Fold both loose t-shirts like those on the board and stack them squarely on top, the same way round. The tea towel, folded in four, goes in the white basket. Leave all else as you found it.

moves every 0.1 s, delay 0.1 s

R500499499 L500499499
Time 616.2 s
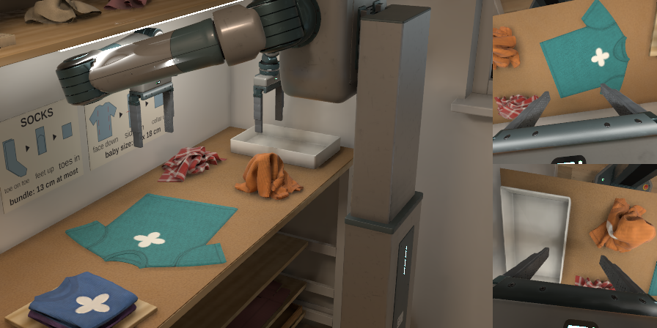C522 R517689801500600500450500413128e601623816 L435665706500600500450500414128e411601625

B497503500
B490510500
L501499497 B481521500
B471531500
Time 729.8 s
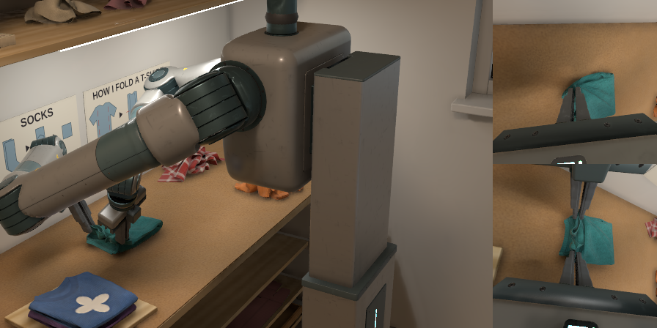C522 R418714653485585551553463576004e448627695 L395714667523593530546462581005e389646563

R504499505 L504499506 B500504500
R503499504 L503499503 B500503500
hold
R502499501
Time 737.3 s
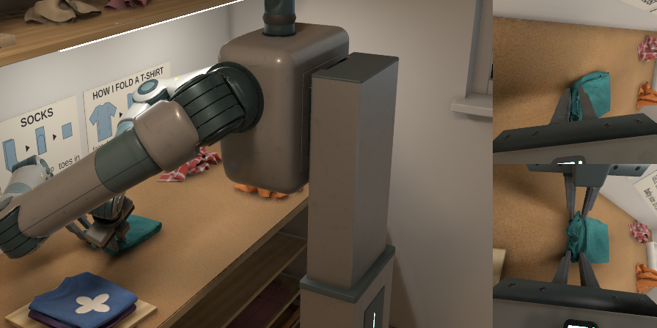C522 R416715649495575566551445566020e443630678 L393716665532583546540444573020e391652551

hold
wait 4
R500490494498500501505 L498488495499500501505
R498479488497500502511e493481497 L494478489497500502511
R497470484495500503500e490468498 L492468486495500503500
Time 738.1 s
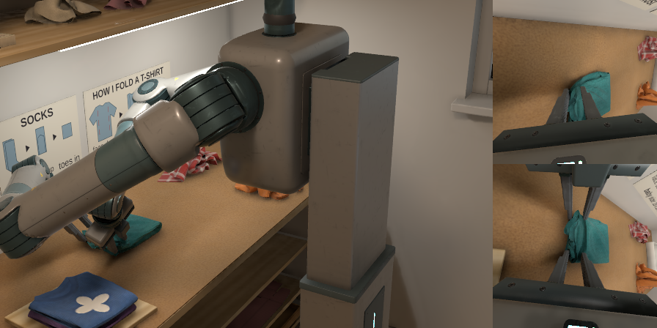C522 R416714648495576565551446567040e443628678 L393715664532583546540445573040e390651550

R498467486494499504504e489459501 L494465487493501504504
R502468493490498506500e496463519 L499466494490501505500
R506470503487497507504e504469537 L503469503487501507504
R513474516485497508500e513475555 L509473515485501509500
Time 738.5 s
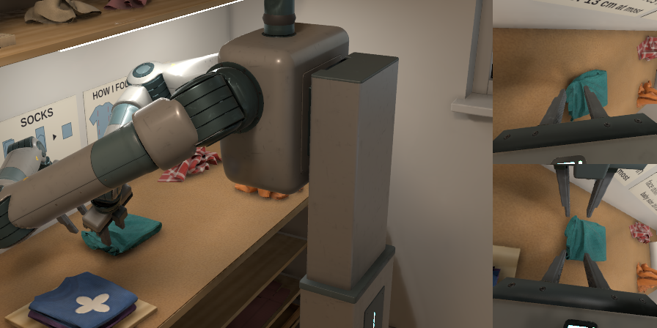C522 R415703644490581558553455572048e441615683 L391703660528588538543453577048e385642552

R518476527484497508504e522479567 L516475525484501510504
R524480536485497508500e530481574 L522480534484500509500
R527483542486497508500 L526483539485500509500
R528489544488497507500 L528489542487500508500
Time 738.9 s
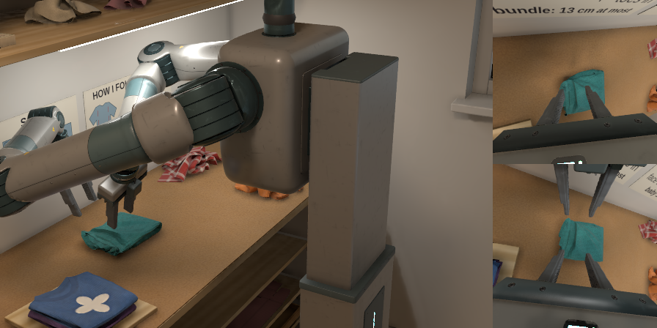C522 R421696653480588542553474580052e450608707 L396696669518596521548473584052e384634573

R527493542490498505500 L526492540490501507500
R519496529494499503500 L518496528494500504500
R510498514497500501503 L510498514497500502503
L502499502
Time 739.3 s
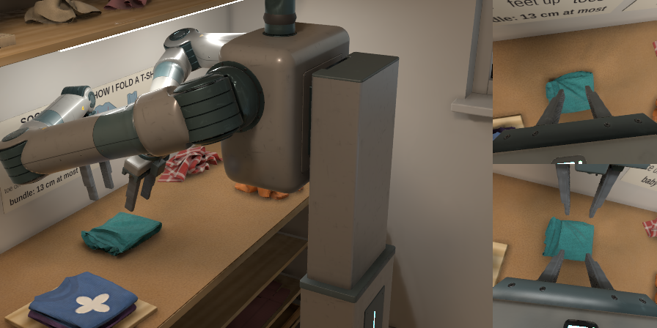C522 R428694666473591532553486584052e460607723 L403694680512599510550485586052e388630589

hold
R500499498501500500500
hold
L502499500
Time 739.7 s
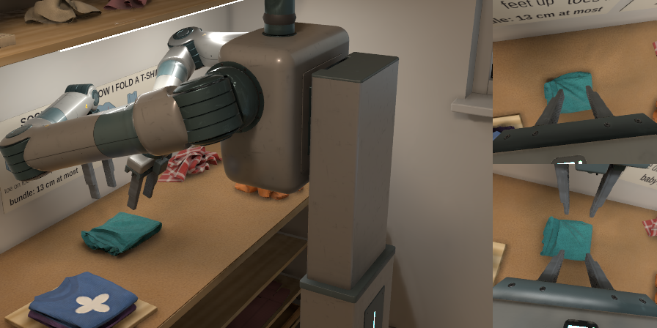C522 R429694666473591531553487584055e462607724 L403693681511599509549486586055e388630590

hold
hold
hold
hold
hold
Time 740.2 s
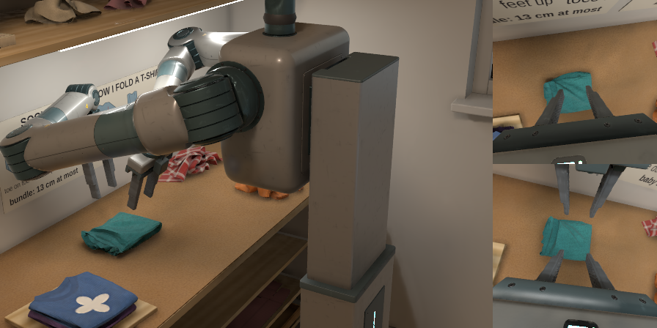C522 R429694666473591531553487584055e462607724 L404693681511599509549486586055e388630590

R500500499 L500499499
L500499498
hold
hold
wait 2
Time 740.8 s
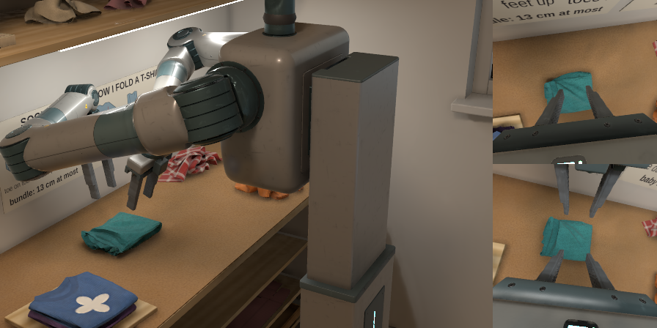C522 R429694666473591531553487584055e461607724 L403693681511599509549486586055e388630590

R505503507497499502500 L505503507497500502500
R509507515494498504496 L510507515494500504496
R514513523491498505500e542507541 L515512523491501506500
R516516526489497507500e552510545 L518515527489501507497
R516520525487497507500e560513546 L517520526487500508500
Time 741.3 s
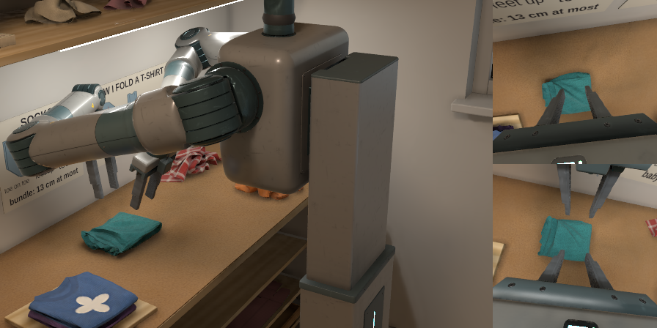C522 R431697671469592525552495586051e473609735 L406696686507600502550494586050e394629602

R514523522486496508496e566516544 L515523522486500509500
R511525516485496508500e565518537 L511526516485500509500
R508527511486496508500e560521529 L507527511486501509497
R504527505489497507500e545522518 L504528505489501507500
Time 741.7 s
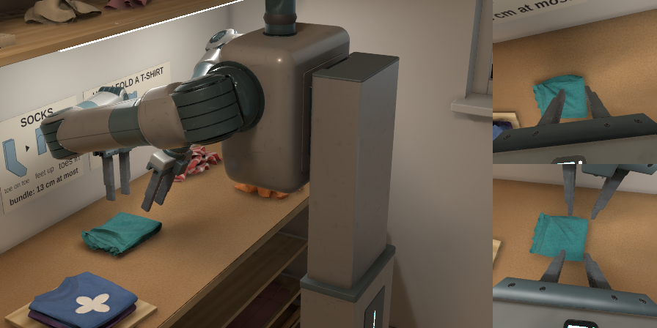C522 R436705679460591508547514587047e494615748 L411705694498599485550514585047e408629621

R502527501493498505500e528521508 L501528501493500505500
R500525499 L500527498497500503500
R500522498 L500524497
R500514498 L501516498
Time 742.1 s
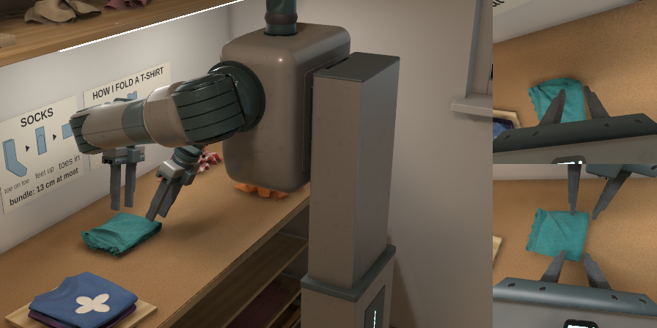C522 R436714680455589499544523587047e501622750 L412715695493597476549524583047e416632627

hold
R501501499
hold
hold
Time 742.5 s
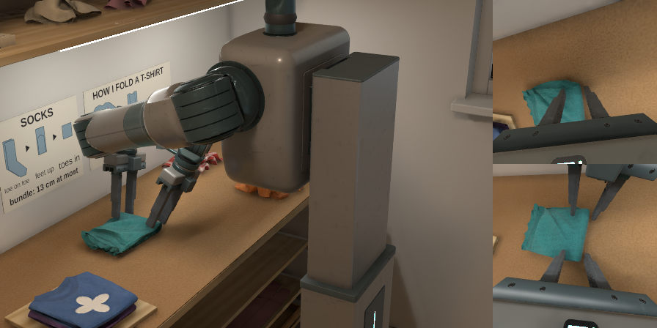C522 R436717680455589499544523586047e502624750 L412718695492597476550524583047e416633627

hold
hold
hold
R500498498 L500498498
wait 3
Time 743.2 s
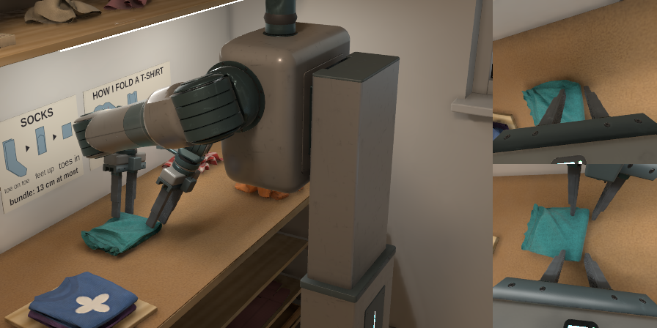C522 R436717680455589499544523586047e501623749 L411718695492597477549524583047e416633627

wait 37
R500502499 L500501498
R500504499 L500503498
R501505499 L500505498
R501505499 L500504498
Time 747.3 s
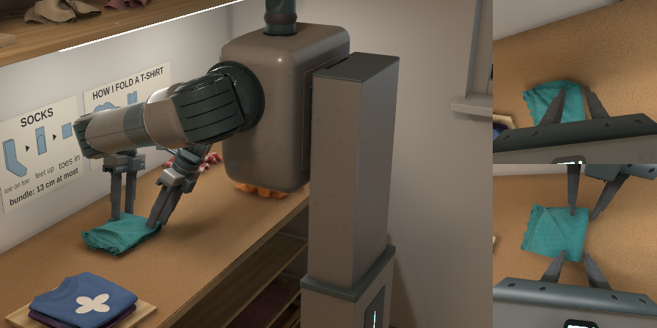C522 R436718680455589499544523586047e502624749 L411719694492597476549524583047e416634627

L500503498
hold
hold
hold
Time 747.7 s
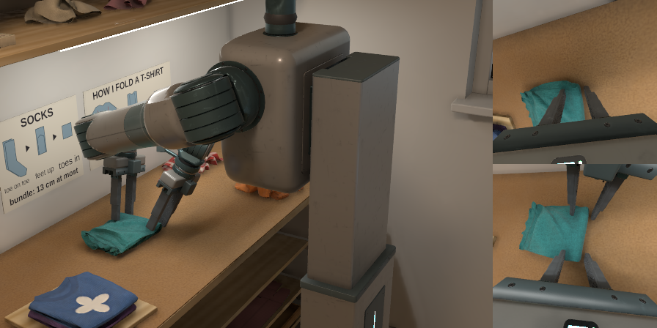C522 R436719680455589499544523586047e502625749 L411720694492597476549524583047e417634627

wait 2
R500500499 L501500498
R499501499 L501501498
R499502498 L500503498
R499502498 L500503498
R499502498 L500503497
R499502499 L501503497
